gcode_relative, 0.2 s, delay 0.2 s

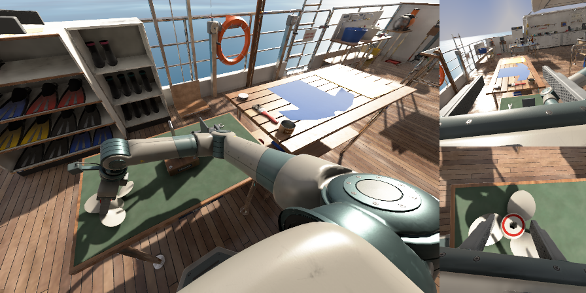R 528 213 65, 13 51 -85, 97 -25 0, 76. L 680 119 551, -2 -100 -7, -100 2 2, 128. Base. Camera 125 -38 600, 59 -34 -73, -50 -87 0

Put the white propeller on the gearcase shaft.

T1 G91 G1 X-0.4 Y0.4 Z-0.2 A0.0 B0.0 C0.0 S41.6
